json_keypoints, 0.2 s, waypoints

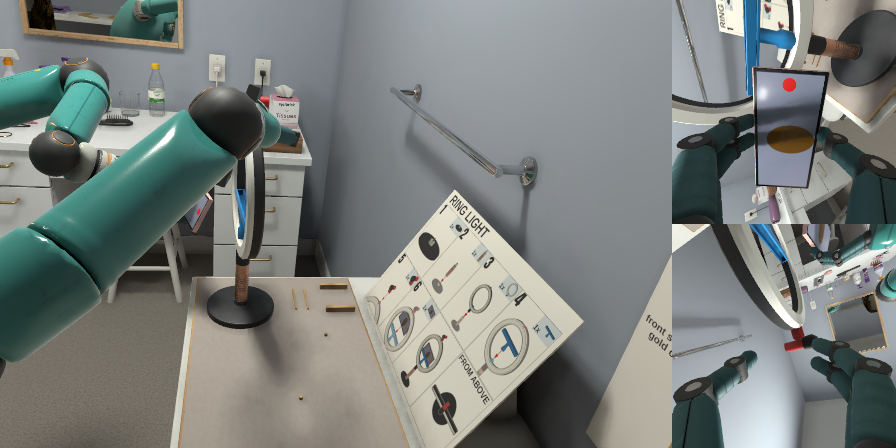R 574 -213 1173, 50 83 -25, -79 56 25, 59, tips 0 -38 145, 12 38 147, -12 38 147. L 536 -15 970, 90 -2 -43, -43 2 -90, 64, tips 0 43 145, 12 -38 147, -12 -38 147. Base. Camera 284 -869 1372, 51 74 -44, 85 -51 12
{"right": {"points": [513.8, -312.1, 1202.2, 605.7, -234.8, 1162.7, 542.8, -190.7, 1182.4], "thumb": [0.0, -38.3, 145.0], "index": [11.5, 38.5, 146.9], "middle": [-11.5, 37.7, 146.9]}, "left": {"points": [427.9, -12.6, 1021.5, 517.9, -14.2, 931.7, 554.2, -15.8, 1007.5], "thumb": [0.0, 43.4, 145.1], "index": [11.5, -37.7, 146.9], "middle": [-11.5, -37.9, 146.5]}, "base": [0.0, 0.0, 0.000]}

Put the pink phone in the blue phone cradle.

{"right": {"points": [533.9, -358.0, 1140.2, 609.4, -258.4, 1119.6, 534.1, -231.6, 1132.2], "thumb": [0.0, -38.8, 144.9], "index": [11.5, 38.3, 146.9], "middle": [-11.5, 38.0, 146.9]}, "left": {"points": [421.8, -68.1, 1022.2, 530.4, -71.0, 960.8, 546.4, -73.0, 1027.4], "thumb": [0.0, 21.0, 141.1], "index": [11.5, -18.4, 143.8], "middle": [-11.5, -19.7, 143.5]}, "base": [0.4, 0.1, 0.000]}
